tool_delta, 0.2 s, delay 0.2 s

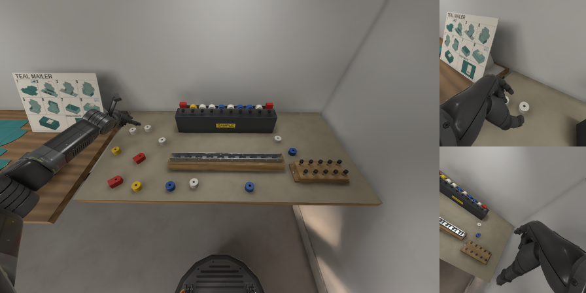R 443 56 297, 0 100 0, 0 0 100, 71, tips 15 -12 123, 15 104 124, 6 44 75, -10 40 66, -21 39 60. L -417 470 608, 38 76 53, 77 6 -63, 35, tips 15 -12 125, 15 -81 125, 6 -44 75, -10 -40 66, -22 -39 60. Base. Head 0 45. Camera 586, 0 73 68, 100 0 0

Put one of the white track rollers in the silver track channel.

R500500500500500500500t500500500i500502500m500500500r500500500l500500500 L447439535507511486499t500500500i500499500m500500500r500500501l500500500 B500500500
